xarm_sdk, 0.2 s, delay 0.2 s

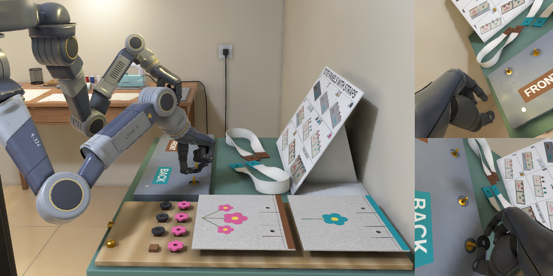R 489 21 47, 9 -8 -99, 64 77 0, 13, tips 18 27 107, 18 65 108, 6 45 63, -10 42 56, -22 42 51. L 372 441 127, 1 0 -100, -100 0 -1, 10, tips 16 -29 125, 15 -64 126, 7 -44 74, -10 -41 66, -22 -39 60. Base. Camera 567 -1020 473, -5 95 -30, 100 4 -1
right.set_servo_cartesian([489.0, 20.7, 46.7, -179.8, 6.9, 140.0])
right.set_gripper_position(115)
right.move_thumb(17.7, 27.2, 106.9)
right.move_index(17.6, 65.1, 108.0)
right.move_middle(6.5, 45.1, 63.0)
right.move_ring(-10.3, 42.0, 55.8)
right.move_little(-22.1, 42.3, 50.8)
left.set_servo_cartesian([371.9, 441.2, 127.3, -179.7, -0.2, -90.1])
left.set_gripper_position(85)
left.move_thumb(15.5, -29.1, 124.8)
left.move_index(15.3, -63.9, 125.7)
left.move_middle(6.7, -43.6, 73.9)
left.move_ring(-9.8, -40.5, 65.8)
left.move_little(-21.7, -39.3, 59.9)
base.move(0.0, 0.0, 0.0)

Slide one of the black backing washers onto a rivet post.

right.set_servo_cartesian([482.2, 21.6, 35.3, -179.8, 6.9, 140.0])
right.set_gripper_position(0)
right.move_thumb(17.6, 29.5, 104.7)
right.move_index(18.5, 58.8, 105.5)
right.move_middle(6.5, 44.4, 62.8)
right.move_ring(-10.6, 42.2, 55.7)
right.move_little(-21.7, 42.3, 50.6)
left.set_servo_cartesian([371.9, 441.2, 127.3, -179.7, -0.1, -90.1])
left.move_thumb(15.6, -29.0, 124.9)
left.move_index(15.2, -63.9, 125.7)
left.move_middle(6.6, -43.5, 73.3)
left.move_ring(-9.8, -40.6, 65.2)
left.move_little(-21.5, -39.4, 59.9)
base.move(-0.1, 0.1, 0.0)
